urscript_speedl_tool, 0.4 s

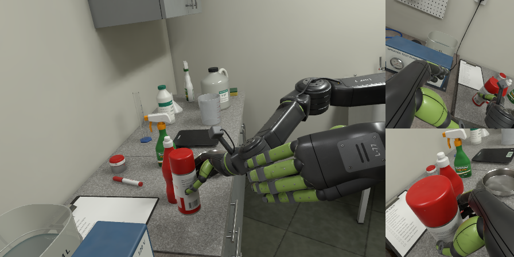R -67 418 619, -77 63 -9, -11 1 99, 60, tips 15 13 124, 21 89 127, 4 87 126, -12 85 122, -27 89 109. L 115 213 351, -24 56 79, 96 2 28, 96, tips 15 12 123, 21 -106 124, 4 -106 125, -13 -107 122, -28 -104 102. Camera 1428, -5 39 92, 99 13 0

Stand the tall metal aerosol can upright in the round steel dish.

speedl(in_tool([-0.049, 0.064, -0.092, -0.10, 0.01, 0.07]), a=5) # right
rq_move(136) # right
set_thumb([0.000, 0.000, 0.000]) # right
set_index([0.000, 0.000, 0.000]) # right
set_middle([0.000, 0.000, 0.000]) # right
set_ring([0.000, 0.000, 0.000]) # right
set_little([0.000, 0.000, 0.000]) # right
speedl(in_tool([0.000, 0.001, 0.000, 0.00, 0.00, 0.00]), a=5) # left
rq_move(0) # left
set_thumb([0.000, 0.000, 0.000]) # left
set_index([0.000, 0.000, 0.000]) # left
set_middle([0.000, 0.000, 0.000]) # left
set_ring([0.000, 0.000, 0.000]) # left
set_little([0.000, 0.000, 0.000]) # left
